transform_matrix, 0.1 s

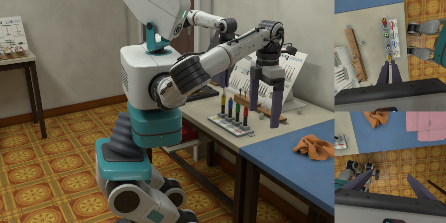R 306 -405 243, 0 0 -100, 0 -100 0, 128. L 387 109 169, -1 3 -100, -97 -25 1, 10. Base. Camera -241 -1393 718, 22 90 -39, 97 -24 -2
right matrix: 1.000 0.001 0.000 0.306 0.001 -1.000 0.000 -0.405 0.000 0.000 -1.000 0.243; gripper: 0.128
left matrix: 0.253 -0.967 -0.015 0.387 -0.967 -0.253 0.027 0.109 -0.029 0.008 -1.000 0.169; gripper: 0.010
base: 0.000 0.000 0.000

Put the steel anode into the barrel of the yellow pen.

right matrix: 1.000 0.001 0.000 0.306 0.001 -1.000 0.000 -0.404 0.000 0.000 -1.000 0.242
left matrix: 0.252 -0.968 -0.014 0.387 -0.967 -0.252 0.026 0.109 -0.029 0.007 -1.000 0.151; gripper: 0.000
